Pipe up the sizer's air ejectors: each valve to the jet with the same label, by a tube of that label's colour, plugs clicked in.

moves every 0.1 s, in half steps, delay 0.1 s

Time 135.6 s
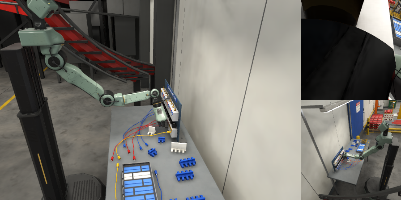C525 R529706574523595522513519403000t518543628i524568632m508554576r487551568e425650574

R518498506500498494500
R510498504502498488500
R504498504502498482500
R502496504502500480500
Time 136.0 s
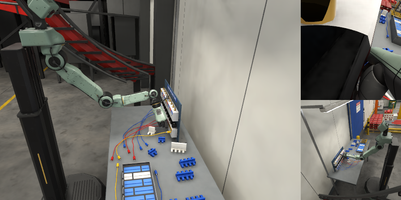C525 R530706574529593523514519403000t518543628i525568632m508554576r487551568e422652573

R504496502502500488500
hold
hold
hold
Rt507524485
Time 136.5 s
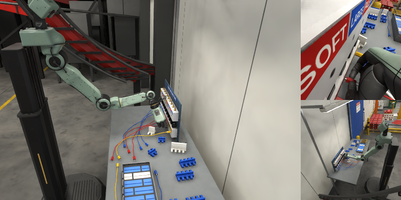C525 R529707575535591524516519403000t519543628i525568632m508554576r487551568e417657573

R504496502t504513494i503486492
R502498502t501500500i500499500
R502498502t499499500i498500500
R502498502i495501499
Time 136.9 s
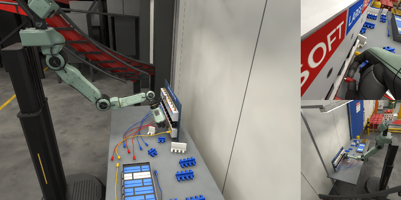C525 R529707574535591524515519403000t519543629i528568633m508554576r487551568e416657572

R494502502500500498500t500499500i499501499
R482504500500502496500t500498500
R474506498500504494500t500494500i499505499m500500501r500500501
R472504498502504492500t502494500i499507499m500499506r500498505
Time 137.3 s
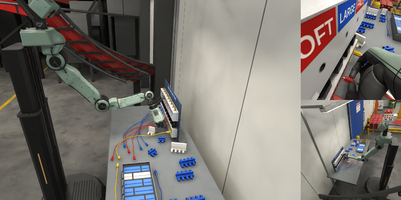C525 R527707574537590523515519403002t518541629i525570632m508554576r487551568e414659572

R478504500502504494500t503497500i499507498m500498509r500499506
R490502500t503500500i500502499m500498509r500499506
Rt502502500i500499500m499500507r500499506
Ri500498500m499501505r500499505
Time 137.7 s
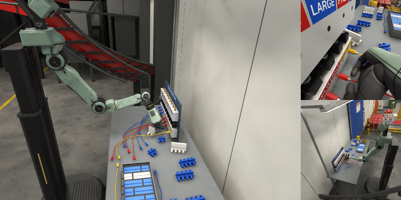C525 R523707574541588523513519403008t521537629i524576630m508551585r487550575e409663572

Ri500498500m500501503r500499504
Rt500503500i500497500m500500502
Ri500495500m500500501
Rt500503500i500495500
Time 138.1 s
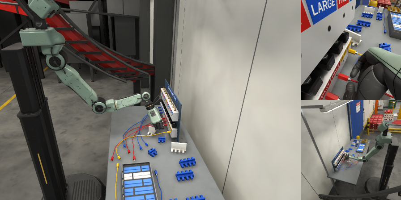C525 R523707574541588523513519403003t522540629i524573631m508552589r487548579e409663572

Rt501503500i501495500
Rt500503500i500495500
Rt500503500i501495500
Rt500503500i501495500
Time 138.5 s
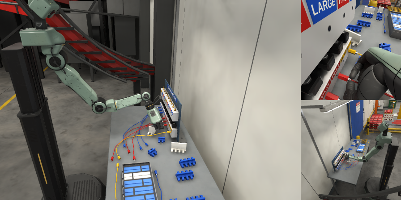C525 R524707574541588523513519403000t522543629i525567631m508552589r487548579e409663572

Rt500504500i501495500
Rt500502498i500497498
Rt501504498i501495497m500500498r500500499
R502500500t501505498m500500497r500500498
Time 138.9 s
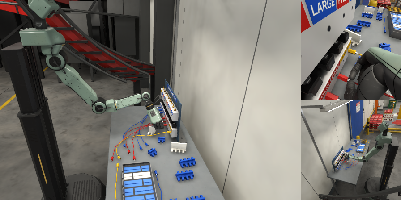C525 R523707574541588523513519403000t522544629i525565631m508552589r487548579e409663572

R504498500r500500497
R506496502t501505498i501494497m500500498
R508494502t501506498m500500498r500501498
R512494504t502506497i501493496m500500498r500501498
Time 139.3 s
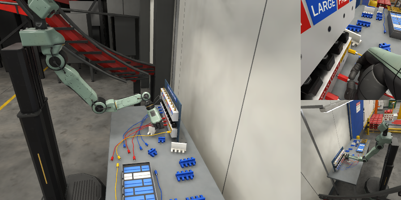C525 R524707574541588523513519403000t521545629i525565631m508552586r487549576e409662572

R514494504
R514494506t502507497i501492496m500500498r500500498
hold
R514496504t502508496i502491495m500500498
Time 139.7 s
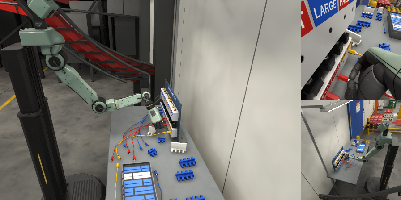C525 R524707574541588523513519403000t521545629i525565631m508552584r487549574e410662572

hold
Rt502509495i502490494m500500498r500500499
R514494504
R516492506t502511494i502489493r500501498
